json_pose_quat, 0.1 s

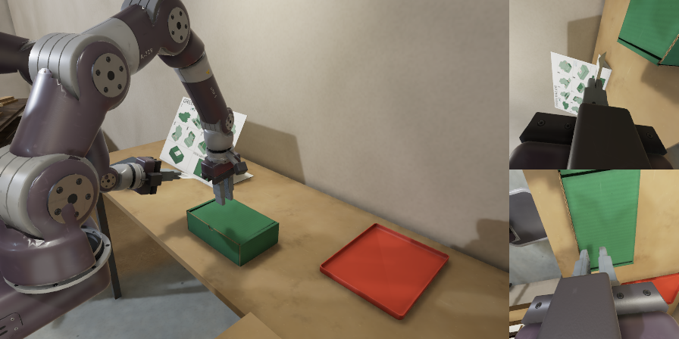R 501 -77 958, 12 4 -99, 99 -5 12, 19. L 488 111 971, 95 -3 -30, -30 1 -95, 0. Base. Camera -60 -625 1396, 71 57 -41, 63 -78 2
{"right": {"position": [0.501, -0.077, 0.958], "rotation": [0.028, 0.723, 0.687, 0.060], "gripper": 0.019}, "left": {"position": [0.488, 0.111, 0.971], "rotation": [0.414, -0.561, 0.578, -0.425], "gripper": 0.000}, "base": [0.000, 0.000, 0.000]}

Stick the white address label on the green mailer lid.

{"right": {"position": [0.527, -0.090, 0.966], "rotation": [0.037, 0.729, 0.680, 0.067], "gripper": 0.014}, "left": {"position": [0.491, 0.046, 0.970], "rotation": [0.405, -0.552, 0.586, -0.434]}}
